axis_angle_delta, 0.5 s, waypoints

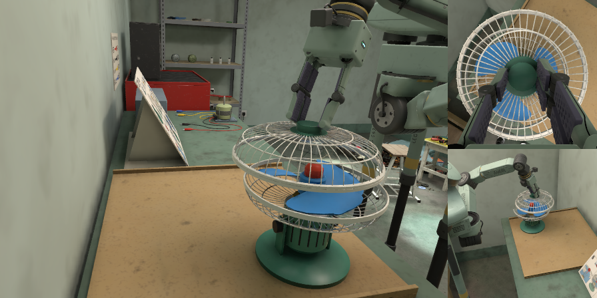R 679 134 274, 39 12 -91, 30 -95 0, 39. Base. Camera 1044 502 380, -46 -82 -33, -88 48 5

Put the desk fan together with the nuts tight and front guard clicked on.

position: -1.4 1.0 -2.7; rotation: 0.00 0.00 1.00 2.5; gripper: 2.6
base: 0.0 0.0 0.0
